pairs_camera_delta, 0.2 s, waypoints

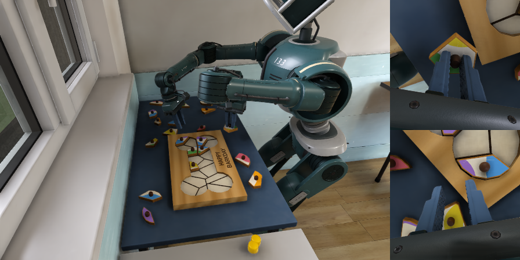R -62 -25 1089, 29 85 44, -36 52 -77, 28. L 152 -25 1067, 3 83 55, -88 -24 41, 14. Base. Camera 656, -4 -84 -55

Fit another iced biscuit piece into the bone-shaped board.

R: position x=-1 y=-36 z=+55 rotation rx=+0.9 ry=-3.3 rz=+1.2 grip=+1 | L: position x=-32 y=+14 z=-29 rotation rx=-0.3 ry=-4.4 rz=-3.3 grip=-3 | base forward=+0 left=+0 turn_left=+0.0
